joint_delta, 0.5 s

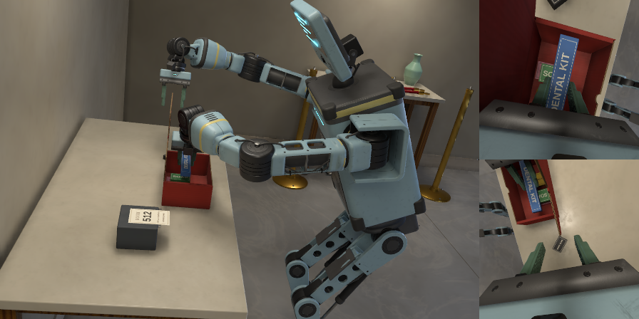R joints 123 23 -82 46 -76 95 -68, 665 -202 1045, -1 32 -95, 100 6 1, 57. L joints 106 14 -80 71 -91 75 -31, 588 -12 906, 2 -37 -93, -100 -6 0, 33. Torso joints 408. Base. Camera 558 1504 1627, -9 -91 -41, -99 3 15

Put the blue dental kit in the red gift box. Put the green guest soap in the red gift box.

L455493482476475457476496 B500500500
